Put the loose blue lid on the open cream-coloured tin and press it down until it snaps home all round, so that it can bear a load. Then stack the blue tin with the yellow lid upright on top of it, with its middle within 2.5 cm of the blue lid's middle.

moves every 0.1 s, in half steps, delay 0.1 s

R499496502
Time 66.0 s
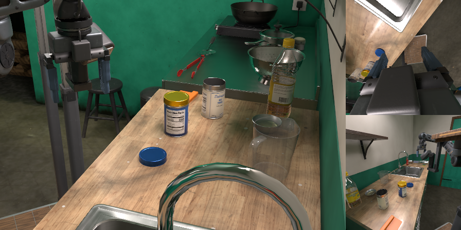C526 R450581440500600500411500454094e366541414

R499498502
hold
Re499496497
Re498490496
Re499488494
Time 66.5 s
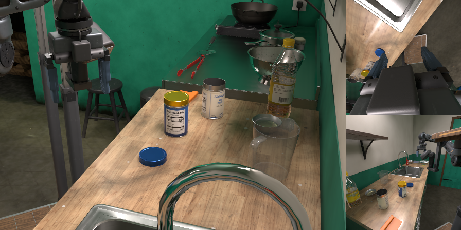C526 R450581440500600500411500454094e366540413

Re499488494
R499498502e498486492
Re498484492
Re498482492
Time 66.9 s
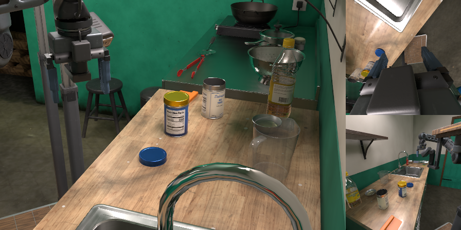C526 R450581440500600500411500454094e366538412

Re498482492
Re498482492
Re500480493
Re500480493
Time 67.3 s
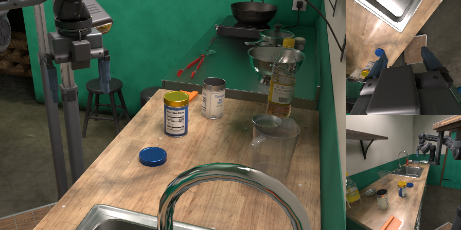C526 R450581440500600500411500454094e366534411

Re500480493
Re500482493
Re499482494
Re499482494
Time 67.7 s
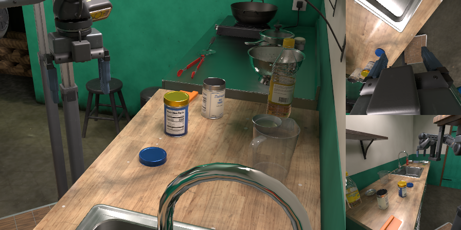C526 R450581440500600500411500454094e366529409

Re499484494
R499496502e501486496
Re501488496
R499494502
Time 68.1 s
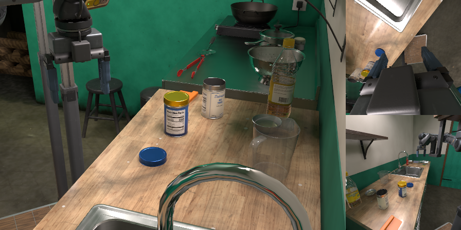C526 R450581440500600500411500454094e366526408

Re499492497
hold
hold
hold
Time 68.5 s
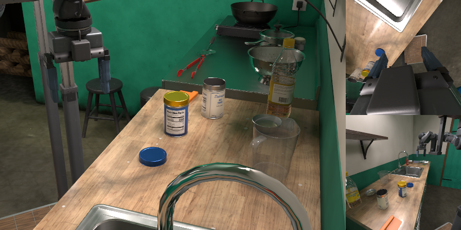C526 R450581440500600500411500454094e366525408

hold
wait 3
R502500504500498500500
R508510506499494497500
R516520509498488496500e519532494
